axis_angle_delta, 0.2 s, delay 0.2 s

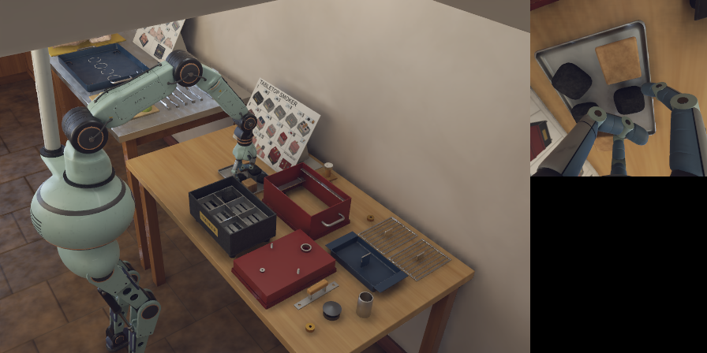R 569 -46 44, 0 0 -100, -71 71 0, 62, tips 0 28 102, 38 23 147, -39 22 147. Base. Camera -436 -1523 1301, 49 65 -58, 81 -59 2

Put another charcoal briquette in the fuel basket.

position: 0.0 0.0 -1.6; rotation: -0.06 -1.00 -0.07 0.2; gripper: 6.3; thumb: 0.0 0.0 0.0; index: 0.0 0.0 0.0; middle: 0.0 0.0 0.0
base: 0.0 0.0 0.0
